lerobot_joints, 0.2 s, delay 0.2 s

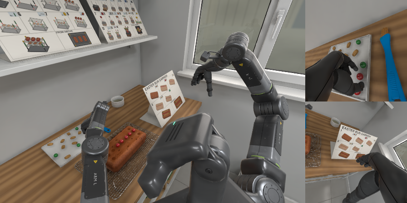R joints 131 51 -63 95 -90 115 -136, 422 -279 388, 0 0 -100, 100 0 0, 96, tips 15 -12 123, 21 106 124, 4 106 125, -13 107 122, -28 104 102. L joints 99 1 -103 14 67 -82 81, 732 247 31, 0 -1 -100, -42 -91 1, 19, tips 15 -22 125, 15 -70 126, 6 -44 74, -10 -41 66, -21 -39 59. Torso joints 210. Base. Camera -51 145 679, 79 -32 -52, -37 -93 0
{"right_j1.pos": 131.2, "right_j2.pos": 51.1, "right_j3.pos": -62.7, "right_j4.pos": 95.2, "right_j5.pos": -89.7, "right_j6.pos": 115.0, "right_j7.pos": -136.2, "right_grip.pos": 100, "right_thumb_x.pos": 14.9, "right_thumb_y.pos": -12.0, "right_thumb_z.pos": 123.1, "right_index_x.pos": 21.1, "right_index_y.pos": 105.6, "right_index_z.pos": 124.2, "right_middle_x.pos": 4.0, "right_middle_y.pos": 106.3, "right_middle_z.pos": 125.3, "right_ring_x.pos": -12.5, "right_ring_y.pos": 106.7, "right_ring_z.pos": 121.6, "right_little_x.pos": -28.1, "right_little_y.pos": 104.4, "right_little_z.pos": 102.2, "left_j1.pos": 99.0, "left_j2.pos": 1.0, "left_j3.pos": -102.8, "left_j4.pos": 14.0, "left_j5.pos": 66.8, "left_j6.pos": -81.6, "left_j7.pos": 81.0, "left_grip.pos": 20, "left_thumb_x.pos": 15.3, "left_thumb_y.pos": -22.5, "left_thumb_z.pos": 125.0, "left_index_x.pos": 15.1, "left_index_y.pos": -70.2, "left_index_z.pos": 125.8, "left_middle_x.pos": 6.3, "left_middle_y.pos": -43.6, "left_middle_z.pos": 74.2, "left_ring_x.pos": -9.6, "left_ring_y.pos": -40.5, "left_ring_z.pos": 66.1, "left_little_x.pos": -20.9, "left_little_y.pos": -39.4, "left_little_z.pos": 59.2, "t1.pos": 210.2, "forward.pos": 0.0, "left.pos": 0.0, "turn_left.pos": 0.0}

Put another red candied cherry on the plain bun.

{"right_j1.pos": 131.4, "right_j2.pos": 51.0, "right_j3.pos": -62.7, "right_j4.pos": 95.1, "right_j5.pos": -89.7, "right_j6.pos": 115.2, "right_j7.pos": -136.2, "right_grip.pos": 100, "right_thumb_x.pos": 14.9, "right_thumb_y.pos": -12.0, "right_thumb_z.pos": 123.1, "right_index_x.pos": 21.1, "right_index_y.pos": 105.6, "right_index_z.pos": 124.3, "right_middle_x.pos": 3.9, "right_middle_y.pos": 106.3, "right_middle_z.pos": 125.3, "right_ring_x.pos": -12.6, "right_ring_y.pos": 106.7, "right_ring_z.pos": 121.6, "right_little_x.pos": -28.2, "right_little_y.pos": 104.3, "right_little_z.pos": 102.2, "left_j1.pos": 98.0, "left_j2.pos": -0.8, "left_j3.pos": -104.0, "left_j4.pos": 11.0, "left_j5.pos": 67.5, "left_j6.pos": -80.8, "left_j7.pos": 80.6, "left_grip.pos": 8, "left_thumb_x.pos": 15.3, "left_thumb_y.pos": -29.7, "left_thumb_z.pos": 123.9, "left_index_x.pos": 15.1, "left_index_y.pos": -61.8, "left_index_z.pos": 125.4, "left_middle_x.pos": 5.3, "left_middle_y.pos": -43.6, "left_middle_z.pos": 74.2, "left_ring_x.pos": -10.5, "left_ring_y.pos": -40.5, "left_ring_z.pos": 66.1, "left_little_x.pos": -21.4, "left_little_y.pos": -39.4, "left_little_z.pos": 58.5, "t1.pos": 209.5, "forward.pos": 0.1, "left.pos": -0.2, "turn_left.pos": 0.0}
